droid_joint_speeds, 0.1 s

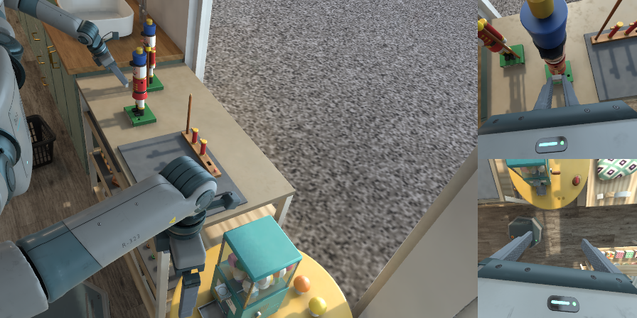R joints 3 116 8 117 118 -88 27, 408 -495 483, 0 0 -100, 0 -100 0, 128. L joints 65 103 -90 120 61 -42 42, 441 620 216, 49 9 -87, 18 -98 0, 23. Torso joints 896. Base. Camera 284 -872 1168, 35 66 -67, 93 -33 16

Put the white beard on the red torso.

[0.01, 0.00, 0.00, 0.00, 0.00, 0.00, 0.00, 0.00, 0.00, -0.01, 0.00, 0.01, -0.02, -0.01, 0.03, 0.90, 0.000, 0.000, 0.000, 0.00]
